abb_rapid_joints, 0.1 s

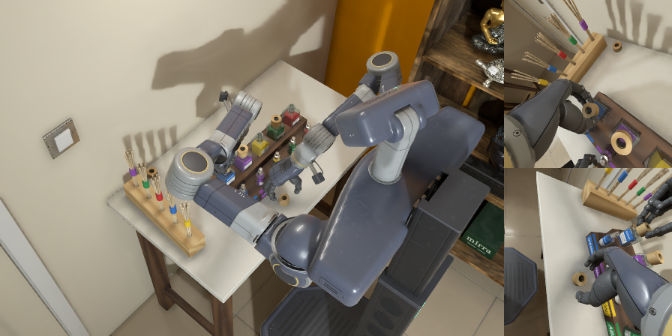R joints 49 81 -111 130 51 -57 42, 320 -76 48, -9 -10 -99, 64 75 -14, 56, tips 15 11 124, 23 82 125, 6 82 126, -10 41 66, -22 39 59. L joints 3 105 -106 78 93 -97 140, 483 12 137, -9 -21 -97, -36 -90 23, 27, tips 15 -26 125, 24 -68 126, 6 -69 125, -10 -40 63, -21 -39 57. Torso joints 532. Base. Camera -169 692 1382, 38 -47 -80, -77 -64 1
T_ROB_R: MoveAbsJ [49.0,81.5,-110.5,129.5,50.9,-56.6,41.6], vmax, fine, tool0;
T_ROB_R: g_MoveTo 55.7;
T_ROB_R: Set_thumb [15.1,11.5,124.4];
T_ROB_R: Set_index [23.4,82.1,125.2];
T_ROB_R: Set_middle [5.9,82.3,125.7];
T_ROB_R: Set_ring [-10.2,40.5,65.6];
T_ROB_R: Set_little [-21.7,38.8,59.5];
T_ROB_L: MoveAbsJ [2.6,104.5,-105.6,77.9,92.6,-96.6,140.3], vmax, fine, tool0;
T_ROB_L: g_MoveTo 26.7;
T_ROB_L: Set_thumb [15.4,-26.3,124.5];
T_ROB_L: Set_index [24.2,-67.5,125.5];
T_ROB_L: Set_middle [5.7,-68.5,125.4];
T_ROB_L: Set_ring [-9.6,-40.3,63.1];
T_ROB_L: Set_little [-21.0,-38.9,56.9];
Set_torso [532.1];
Set_base [0.0,0.0,0.0];

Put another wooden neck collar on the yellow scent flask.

T_ROB_R: g_MoveTo 56.0;
T_ROB_R: Set_thumb [15.2,11.3,124.4];
T_ROB_R: Set_index [23.4,82.3,125.2];
T_ROB_R: Set_ring [-10.2,40.6,65.3];
T_ROB_R: Set_little [-21.5,39.1,59.2];
T_ROB_L: MoveAbsJ [4.7,105.0,-105.2,81.6,89.1,-92.9,130.1], vmax, fine, tool0;
T_ROB_L: g_MoveTo 11.9;
T_ROB_L: Set_thumb [16.3,-43.0,120.5];
T_ROB_L: Set_index [23.0,-59.6,123.7];
T_ROB_L: Set_middle [5.7,-61.4,123.4];
T_ROB_L: Set_ring [-9.6,-40.3,60.1];
T_ROB_L: Set_little [-20.4,-39.9,55.1];
Set_base [-0.2,0.1,0.0];
